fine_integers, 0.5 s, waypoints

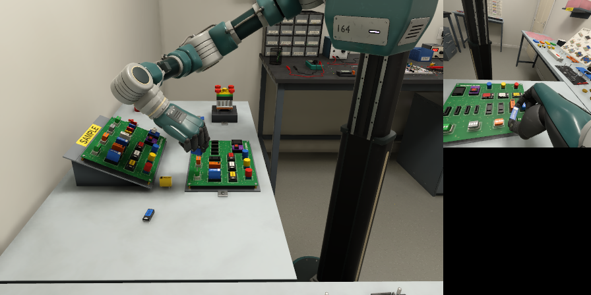R 427 -194 91, -38 -17 -91, -41 91 0, 14, tips 15 26 124, 15 65 125, 7 45 63, -10 43 56, -22 42 51. Base. Camera 876 419 456, -59 -68 -44, -76 65 1
42701,-19445,9095,5634,-26604,1248,1361,1503,2648,12423,1489,6512,12545,689,4507,6298,-994,4260,5594,-2188,4196,5051,0,0,0

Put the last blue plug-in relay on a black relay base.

37235,-18713,6536,11585,-24811,2471,3,1607,4085,12104,1697,5110,12129,688,4511,6293,-1006,4285,5589,-2151,4198,5040,7,6,-1
